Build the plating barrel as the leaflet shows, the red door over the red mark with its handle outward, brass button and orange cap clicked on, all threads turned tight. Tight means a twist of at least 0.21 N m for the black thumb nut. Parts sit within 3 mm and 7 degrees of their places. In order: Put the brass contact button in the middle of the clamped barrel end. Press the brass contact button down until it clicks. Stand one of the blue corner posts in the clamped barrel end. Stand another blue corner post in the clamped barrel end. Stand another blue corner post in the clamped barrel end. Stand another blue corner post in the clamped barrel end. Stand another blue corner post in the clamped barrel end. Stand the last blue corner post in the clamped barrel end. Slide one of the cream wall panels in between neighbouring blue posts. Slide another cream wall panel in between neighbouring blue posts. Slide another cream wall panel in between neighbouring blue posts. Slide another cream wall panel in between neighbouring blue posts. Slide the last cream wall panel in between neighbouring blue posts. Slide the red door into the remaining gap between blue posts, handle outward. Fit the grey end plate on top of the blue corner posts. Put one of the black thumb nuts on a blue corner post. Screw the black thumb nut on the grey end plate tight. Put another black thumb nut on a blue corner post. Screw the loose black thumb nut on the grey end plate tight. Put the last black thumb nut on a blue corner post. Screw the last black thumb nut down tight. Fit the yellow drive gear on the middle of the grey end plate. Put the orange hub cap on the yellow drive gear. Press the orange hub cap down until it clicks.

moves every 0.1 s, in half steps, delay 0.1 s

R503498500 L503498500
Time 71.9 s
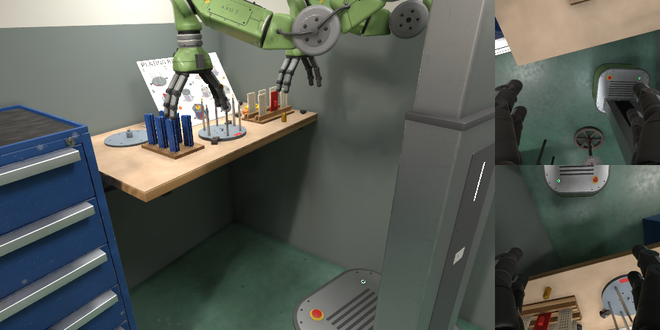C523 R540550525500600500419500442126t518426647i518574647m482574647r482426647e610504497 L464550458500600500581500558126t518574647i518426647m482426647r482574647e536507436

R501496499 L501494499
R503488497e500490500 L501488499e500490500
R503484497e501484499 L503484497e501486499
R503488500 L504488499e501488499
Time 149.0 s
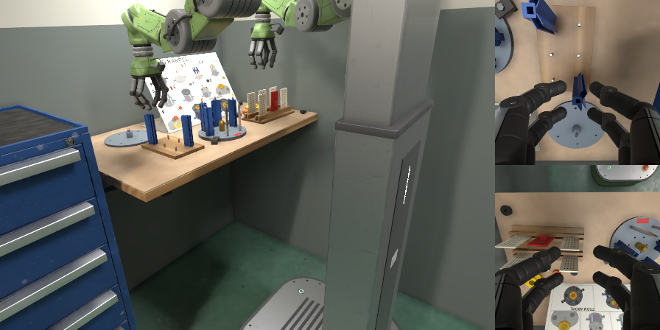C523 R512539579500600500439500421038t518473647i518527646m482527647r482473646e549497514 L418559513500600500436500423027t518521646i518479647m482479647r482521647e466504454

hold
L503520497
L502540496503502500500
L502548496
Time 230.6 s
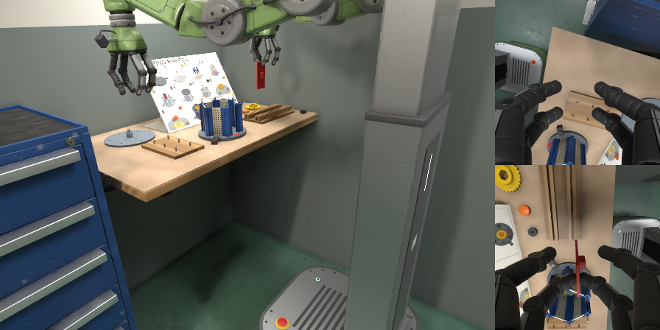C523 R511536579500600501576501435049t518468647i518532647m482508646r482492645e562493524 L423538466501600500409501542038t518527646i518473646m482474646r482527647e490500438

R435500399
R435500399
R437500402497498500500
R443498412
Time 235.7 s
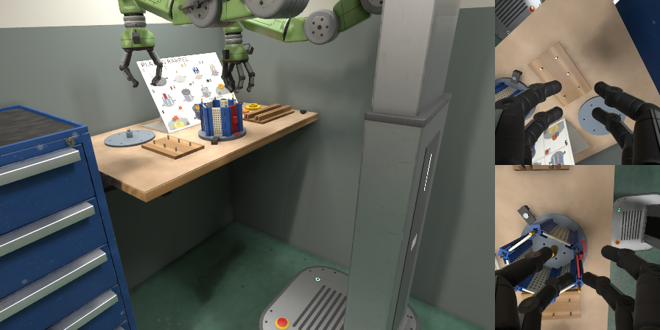C523 R488552545503600499574498433059t518462647i518537647m482515646r482485646e556505514 L420538502501600499404500471038t518527646i518473646m482474646r482527647e480490456

R576440585502538499500t500504500i500496500m500511500 L501498520501486502500
R581464592503540500500t500505500i500495500 L502498506
R582484593503540500500
R582496593502542499500m500501500
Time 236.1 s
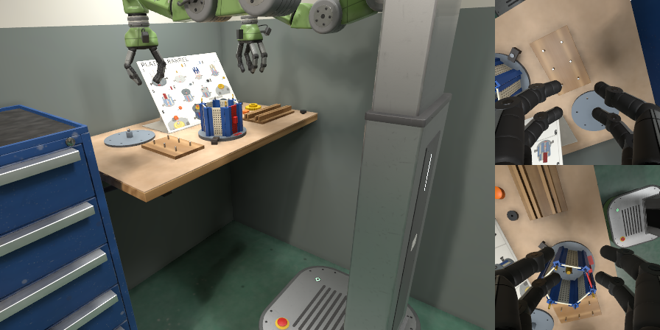C523 R503539562501600499555499416053t518466647i518534647m482531647r482469647e561499518 L419538508500600499409499458038t518527646i518473646m482474646r482527647e478488460

R580500595502542499500
R579500593503540500500
R574498584503536500500
R563498570502530499500
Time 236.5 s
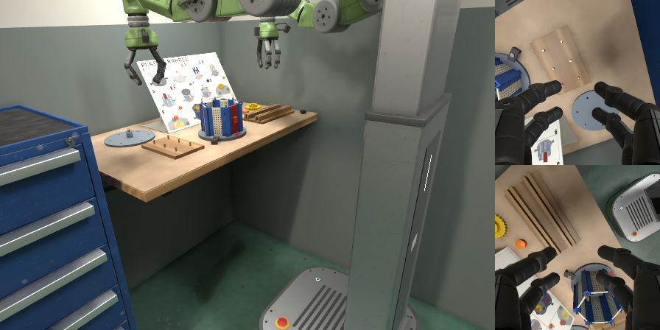C523 R519538582500600499528499404049t518468647i518532647m482531647r482468647e565499524 L419538508500600499409499459038t518527646i518473646m482474646r482527647e479488460

R544498549502522499500
R528500529502514499500
R513498513
hold
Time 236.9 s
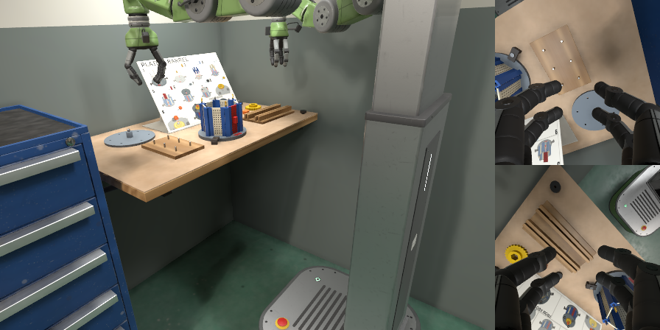C523 R529538593500600500512499401049t518468647i518532647m482531647r482468647e566499530 L419538508499600499409499459038t518527646i518473646m482474646r482527647e479488460

hold
hold
hold
hold
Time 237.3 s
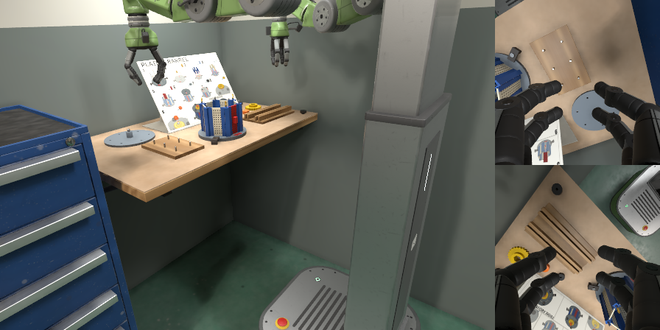C523 R529538594501600500511500401049t518468647i518532647m482531647r482468647e566499530 L419538508500600499409499459038t518527646i518473646m482474646r482527647e479488460

R499498496
hold
R500498497501502502500
hold
R503500498500500500500
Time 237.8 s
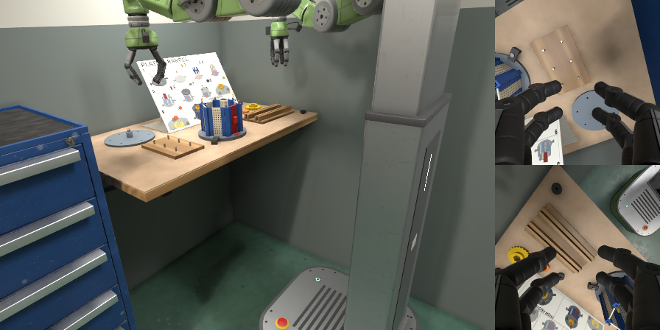C523 R529538594500600500511500401049t518468647i518532647m482531647r482468647e566499530 L419538508500600499409499459038t518527646i518473646m482474646r482527647e479488460

hold
B505499500
B515499499
B526500499
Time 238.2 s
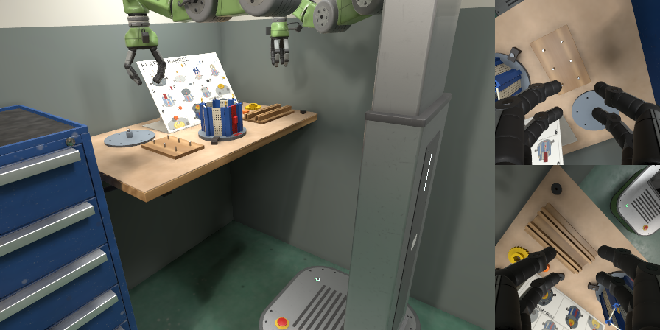C523 R529538594500600500511500401049t518468647i518532647m482531647r482468647e566499530 L419538508499600500409499459038t518527646i518473646m482474646r482527647e478488460

B536500499
B543500499
B548499499
B550499499
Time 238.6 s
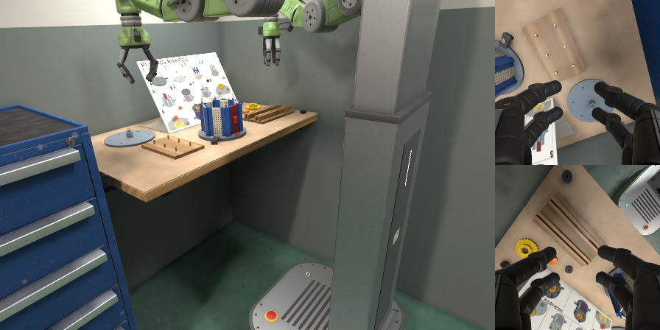C523 R519538602500600500510500401049t518468647i518532647m482531647r482468647e555499539 L409538517499600500409499459038t518527646i518473646m482474646r482527647e468488469

B549499499
B545500498
B539500498
B531500499
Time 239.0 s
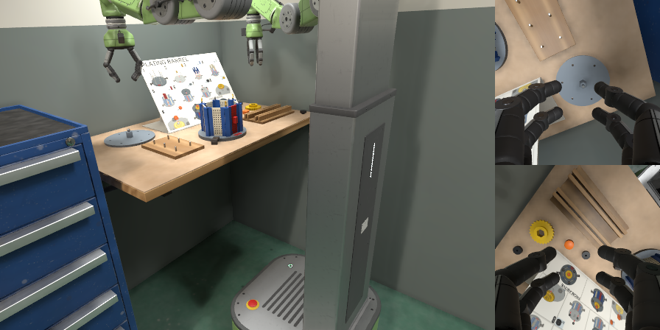C523 R503539616501600500510500400049t518468647i518532647m482531647r482468647e540499551 L393539531500600499409499459038t518527646i518473646m482474646r482527647e452488482

B522500500
R503496495 B511500500
hold
hold
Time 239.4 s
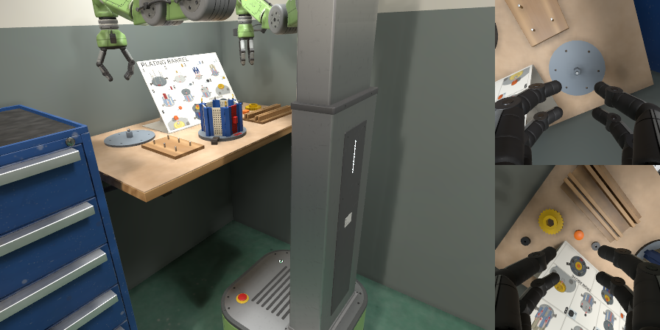C523 R495539622501600500510500400049t518468647i518532647m482531647r482468647e533499557 L385539538500600499409499460038t518527646i518473646m482474646r482527647e445488488

hold
hold
hold
hold
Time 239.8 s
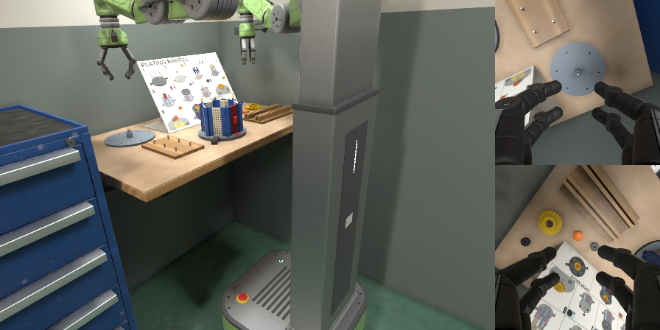C523 R497538621500600500510500400049t518468647i518532647m482531647r482468647e533499557 L387538537499600500409499460038t518527646i518473646m482474646r482527647e445488488

hold
hold
hold
hold
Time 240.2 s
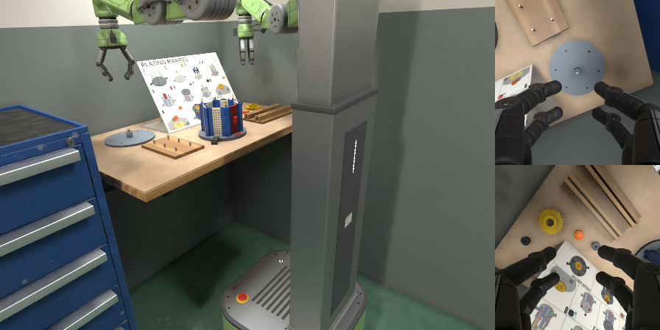C523 R496538622501600500510500400049t518468647i518532647m482531647r482468647e533499558 L386538538500600499409499460038t518527646i518473646m482474646r482527647e445488488

L501508494
L498524494502500499500
L497550497
L499570498
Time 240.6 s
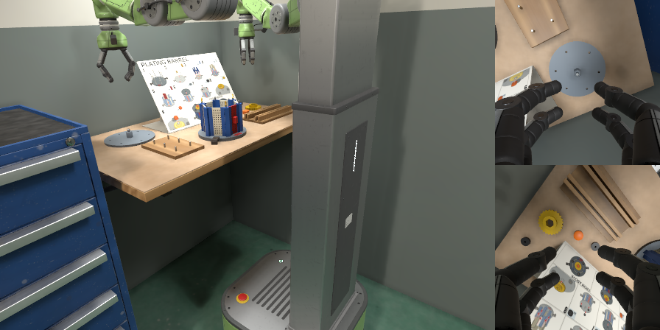C523 R496538622500600500510500400049t518468647i518532647m482531647r482468647e533499558 L386540537500600500409500460038t518527646i518473646m482474646r482527647e445489488

L500584497
L502588496
L502592496
L503592497
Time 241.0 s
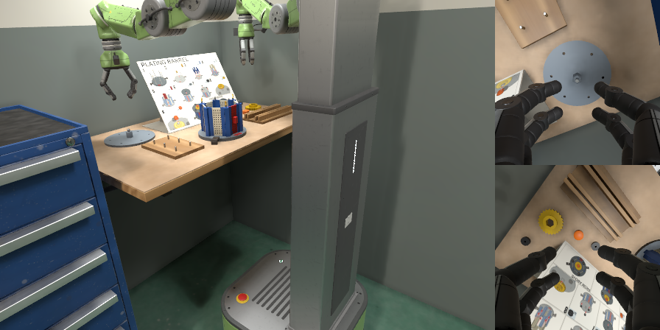C523 R496538622500600500510500400049t518468647i518532647m482531647r482468647e533499558 L385557537501600500409500460038t518527646i518473646m482474646r482527647e445496488

L502588499
L502580499
L500560497
L500536497
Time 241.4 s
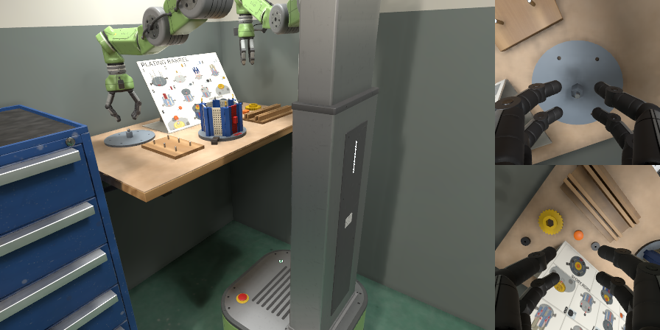C523 R496538622500600500510500400049t518468647i518532647m482531647r482468647e533499558 L386575537501600500409500460038t518527646i518473646m482474646r482527647e444501488

L502516499
L503504497
hold
hold
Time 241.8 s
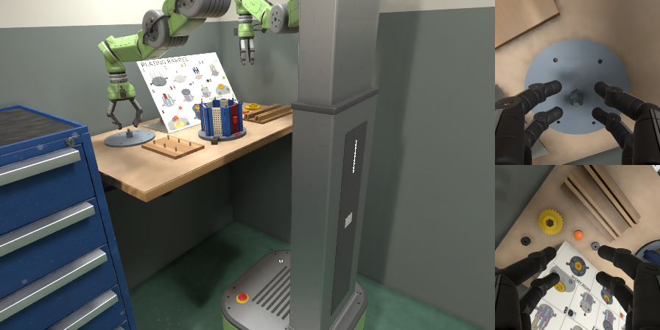C523 R496538622500600500510500400049t518468647i518532647m482531647r482468647e533499558 L385581537500600500409500460038t518527646i518473646m482474646r482527647e444503488

hold
hold
hold
L500498497
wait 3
L502512499
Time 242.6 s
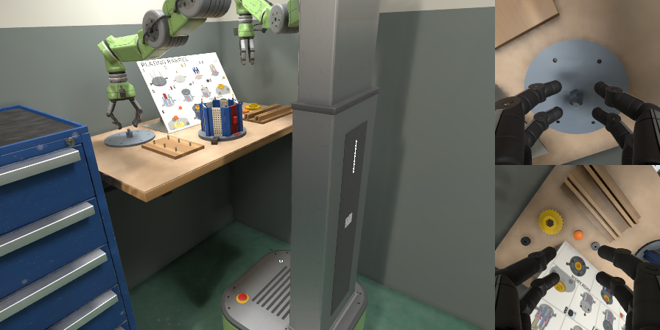C523 R496538622500600500510500400049t518468647i518532647m482531647r482468647e533499558 L385581537500600500409500460038t518527646i518473646m482474646r482527647e444503488

L503528500
L503534500
L501532502
L502530499
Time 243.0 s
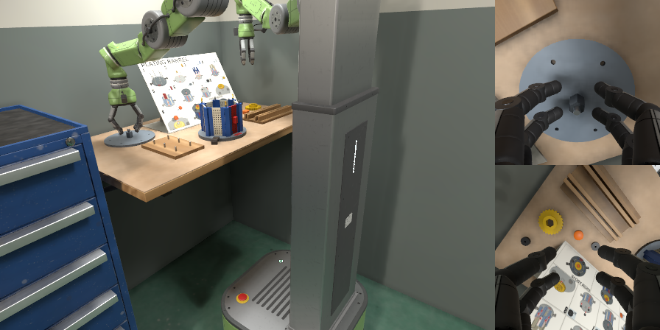C523 R496538622500600500510500400049t518468647i518532647m482531647r482468647e533499558 L385586537500600500409500460038t518527646i518473646m482474646r482527647e443503489

L503526497
L500514497
hold
hold
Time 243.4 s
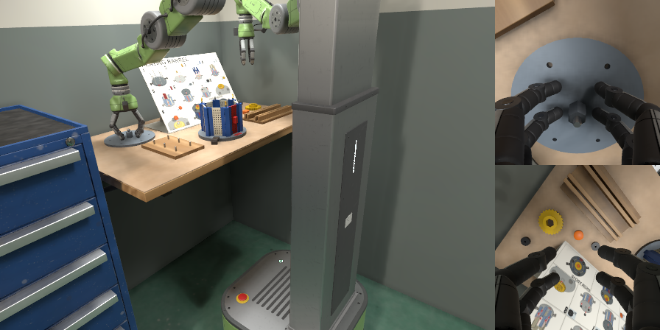C523 R496538622500600500510500400049t518468647i518532647m482531647r482468647e533499558 L385591537500600500409500460038t518527646i518473646m482474646r482527647e442503490

hold
Lm500509501r500490501
hold
L503498497m500510501r500489500
Lm500510499r500490499
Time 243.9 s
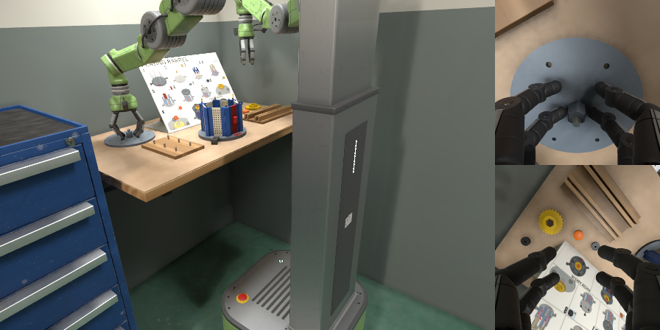C523 R496538622500600500510500400049t518468647i518532647m482531647r482468647e533499558 L385591537500600500409500460038t518527646i518473646m482480647r482520648e442503490

Lm500510499
Lm500513498r500489498
Lm500513497r500486496
Lr500486496
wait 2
L502492499
L502480499
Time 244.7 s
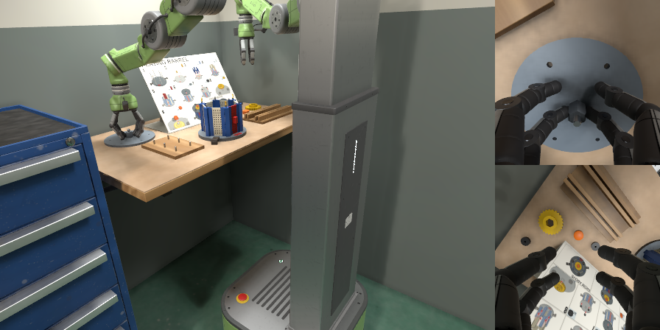C523 R496538622500600500510500400049t518468647i518532647m482531647r482468647e533499558 L386591537500600500409500460038t518527646i518473646m482483649r482516649e442503490

L500452500
L502422499
L502398499
L505392496
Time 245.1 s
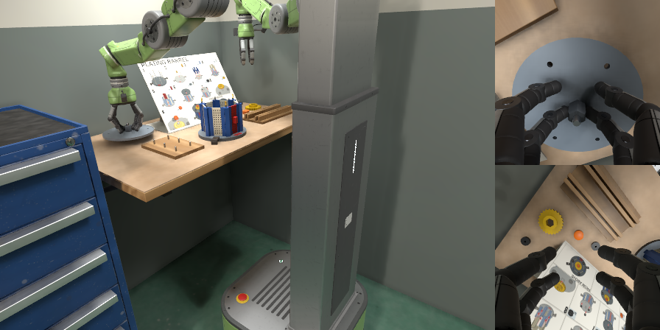C523 R496538622501600500510500400049t518468647i518532647m482531647r482468647e533499558 L385582537500600500409500460038t518527646i518473646m482483649r482516649e444503488

L516390497500498500500
L533390496500494500500
L564392500499490498500
L594396501499486498500
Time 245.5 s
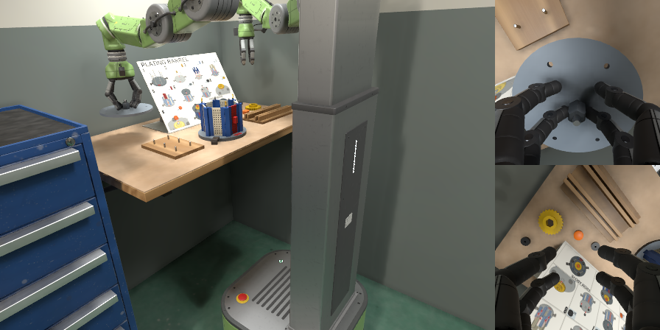C523 R496538622501600500510500400049t518468647i518532647m482531647r482468647e533499558 L389560537499600500409499458038t518527646i518473646m482483649r482516649e448499486

L613414509499482498500
L622436520500480497500
L620464534500478497500e553490496
L613486547500478497500
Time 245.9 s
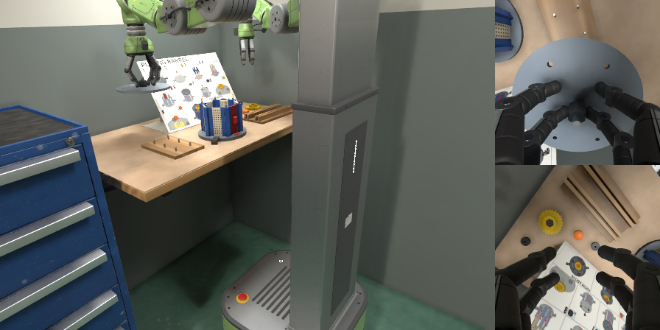C523 R496538622501600500510500400049t518468647i518532647m482531647r482468647e533499558 L410543539499600500415499447038t518527646i518473646m482483649r482516649e461494482

L602498562500478497500
L592498575500480497500
L583498587500480497500
L575498596502478499500
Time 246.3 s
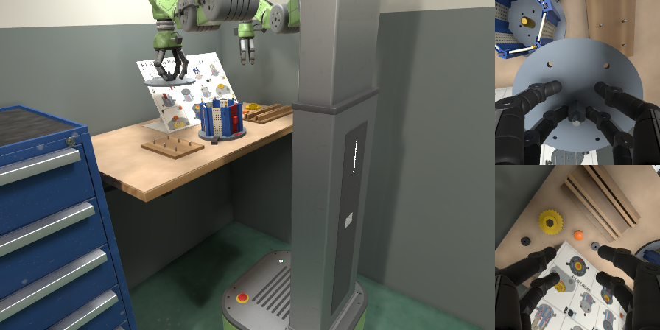C523 R496538622501600500510500400049t518468647i518532647m482531647r482468647e533499558 L431542551499600500424499435038t518527646i518473646m482483649r482516649e469493485

L562496599502480499500
L550496593502482499500
L532496572502488499500
L519496546503492500500
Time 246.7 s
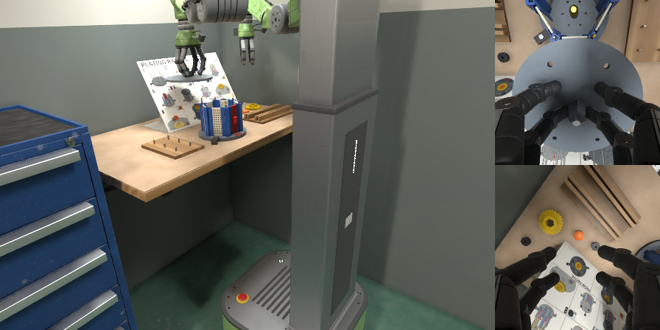C523 R496538622500600500510500400049t518468647i518532647m482531647r482468647e533499558 L444542571500600499434499425038t518527646i518473646m482483649r482516649e470487499

L508496519
hold
hold
L500496497
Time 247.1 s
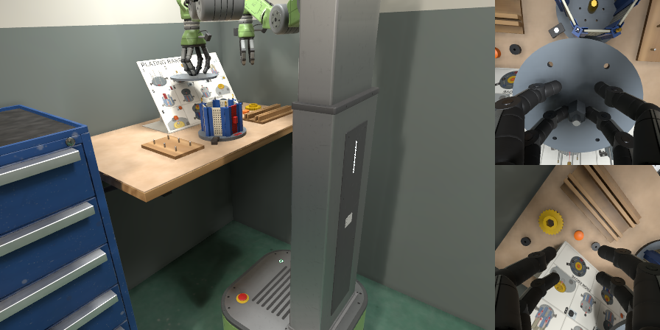C523 R496538622500600500510500400049t518468647i518532647m482531647r482468647e533499558 L447542578500600500437500422038t518527646i518473646m482483649r482516649e470485504

hold
B499500500
L500498497 B491503500
B477508501
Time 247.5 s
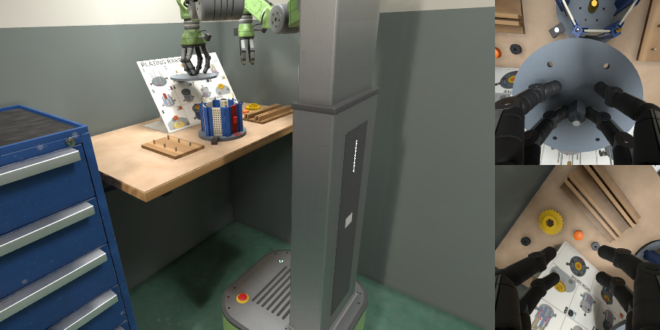C523 R496538622500600500510500400049t518468647i518532647m482531647r482468647e533499558 L447542578500600500437500422038t518527646i518473646m482483649r482516649e470485504

B462513501
B454515501
B455515501
B464512501
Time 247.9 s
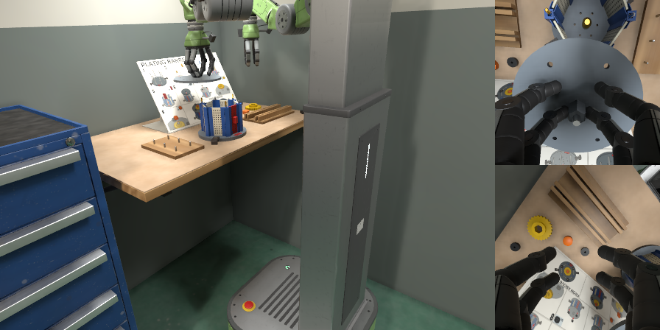C523 R503539611501600500510500400049t518468647i518532647m482531647r482468647e541499545 L453542567500600500437500422038t518527646i518473646m482483649r482516649e478486491

B479507501
hold
hold
hold
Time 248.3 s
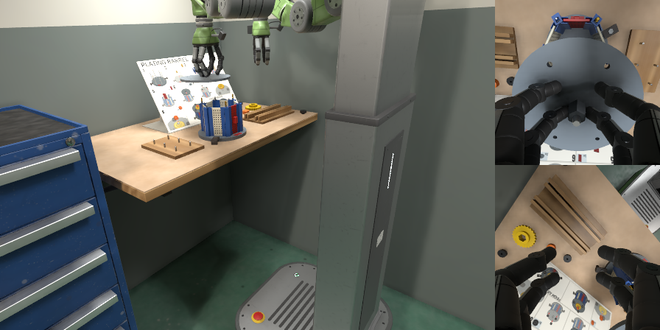C523 R510537598500600501510501401049t518468647i518532647m482531647r482468647e546499537 L461540554500600501437501422038t518527646i518473646m482483649r482516649e483485483

hold
hold
hold
hold
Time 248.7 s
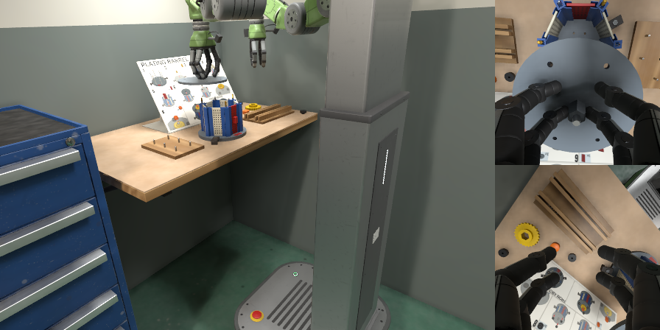C523 R508539603501600500510500401049t518468647i518532647m482531647r482468647e545499537 L458542558500600500437500422038t518527646i518473646m482483649r482516649e483485483

hold
hold
hold
L497508503
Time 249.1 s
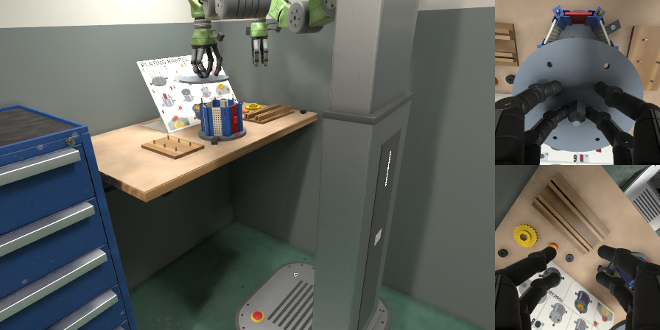C523 R509538601500600500510500401049t518468647i518532647m482531647r482468647e545499537 L460541556500600500437500422038t518527646i518473646m482483649r482516649e483485483

L497514500
L499528496
L499538496500500500500
L499538496
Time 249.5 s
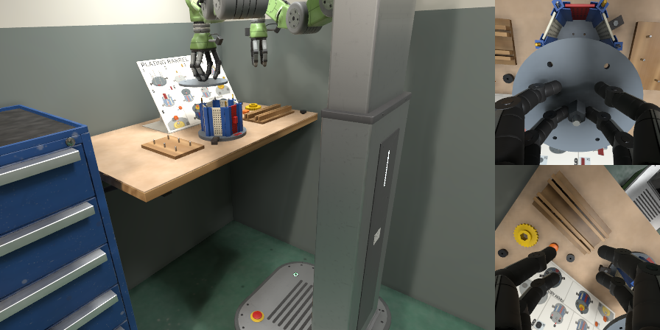C523 R509538601500600500510500401049t518468647i518532647m482531647r482468647e546499537 L458545558500600500437500422038t518527646i518473646m482483649r482516649e483487484

L497524500
L499512498
hold
hold
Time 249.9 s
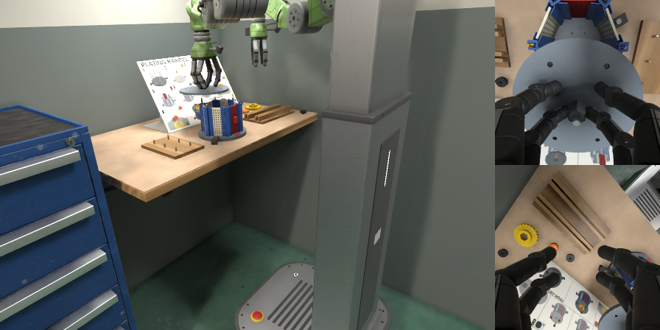C523 R509538601500600500510500401049t518468647i518532647m482531647r482468647e545499537 L458552558501600499437500422038t518527646i518473646m482483649r482516649e482489484

hold
hold
hold
L500496497
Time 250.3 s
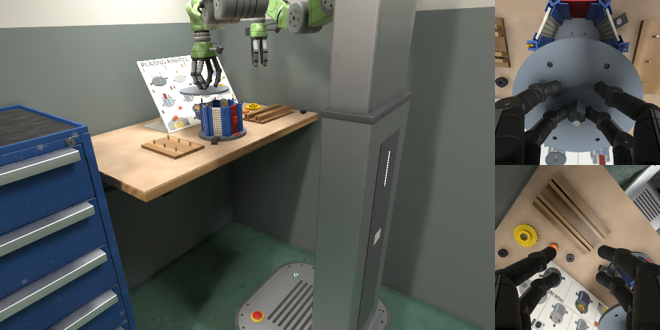C523 R509538601500600500510500401049t518468647i518532647m482531647r482468647e545499537 L458552557500600500437500422038t518527646i518473646m482483649r482516649e483489484

hold
hold
hold
L518498481
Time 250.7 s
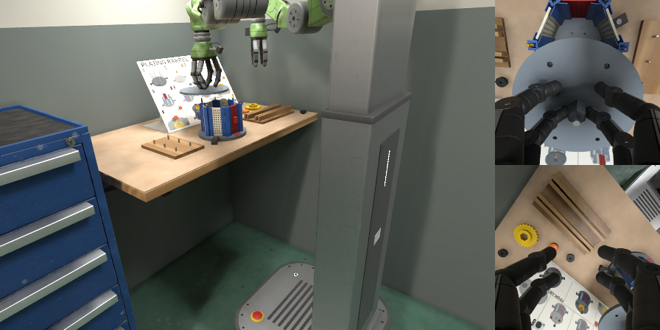C523 R509538601500600500510500401049t518468647i518532647m482531647r482468647e545499537 L458551558501600499437500422038t518527646i518473646m482483649r482516649e483489484

L536498466503500500500
L549500456
L552498456
L550500457502500499500
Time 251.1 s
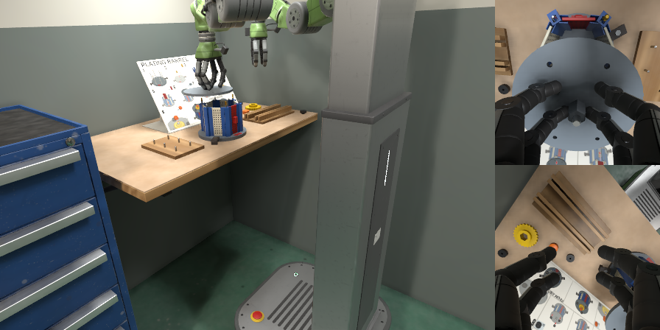C523 R509538601500600500510500401049t518468647i518532647m482531647r482468647e545499537 L464552552500600501437501422038t518527646i518473646m482483649r482516649e486492477

L547500460
L533506471
L517512483
L505516493
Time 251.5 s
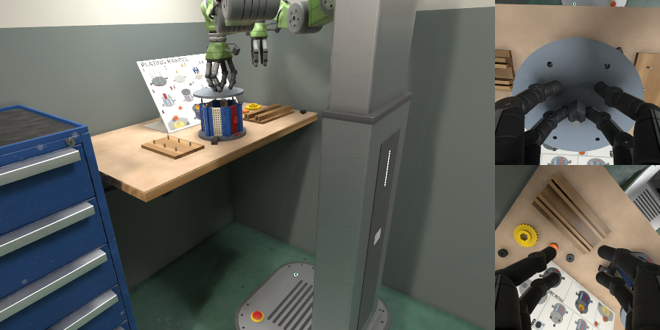C523 R509538601500600500510500401049t518468647i518532647m482531647r482468647e545499537 L474552545501600502437502422038t518527646i518473646m482483649r482516649e491495469

L502516496
L500514497
L500512497
L500512497
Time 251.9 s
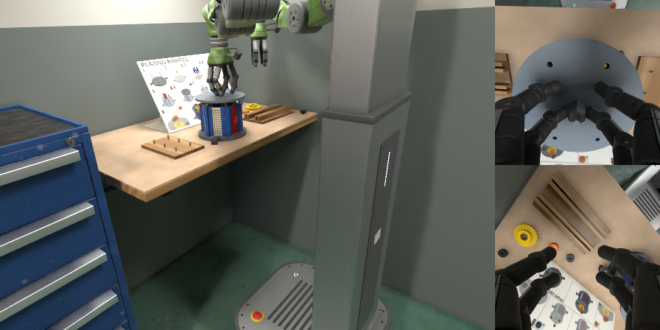C523 R509538601500600500510500401049t518468647i518532647m482531647r482468647e545499537 L474556544501600501437502422038t518527646i518473646m482483649r482516649e491496468

L500514497
L500518497
L500518497
L500510497
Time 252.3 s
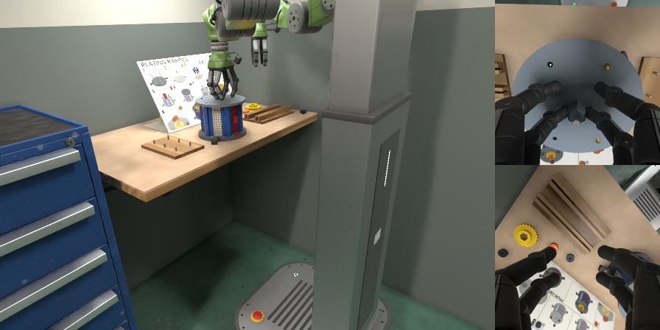C523 R509538601500600500510500401049t518468647i518532647m482531647r482468647e545499537 L474560545501600501437502422038t518527646i518473646m482483649r482516649e491498468

L500502497503500500500
hold
hold
R512500506500512500500t500503500i500497500m500497500r500503500 Lm500510497r500490497
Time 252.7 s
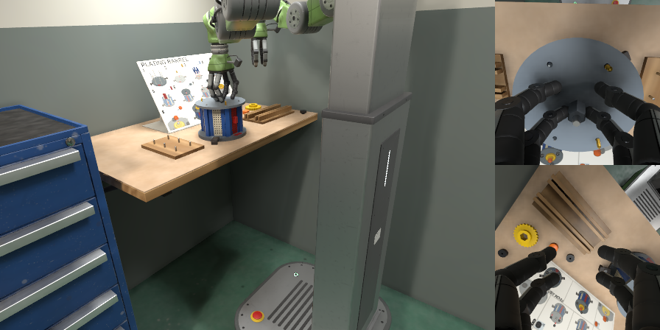C523 R509538601500600500510500401049t518468647i518532647m482531647r482468647e545499537 L474561545501600502437502422038t518527646i518473646m482483649r482516649e491498468

R528508516500526500500i500496499m500496499r500504499e506502508 Lm500503499r500497499
R553532527500550500500t500510498i500486497m500485497r500515497e516518507 Li500499500m500499500r500501500e498496501
R577558535501572502500t500503500i500497500m500498500r500502500e512514506 Lt500502500i500498500m500499500r500501500e500504503
R597582535501592502500t500508498i500489498m500489498r500511497 L502492496t500503500i500497500m500498500r500502500
